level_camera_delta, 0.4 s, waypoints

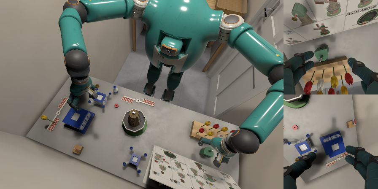R -241 572 257, -21 97 -15, -55 -24 -80, 61, tips 0 -40 146, 12 39 147, -12 39 147. L 334 673 62, 0 100 -2, -78 1 62, 71, tips 0 45 145, 12 -44 147, -12 -43 147. Base. Camera 832, 3 89 46, 100 -3 0

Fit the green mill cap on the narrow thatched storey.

R500500500500500500501t500500500i500500500m500501500 L550536496502461499501t500501500i500500500m500500500 B500500500
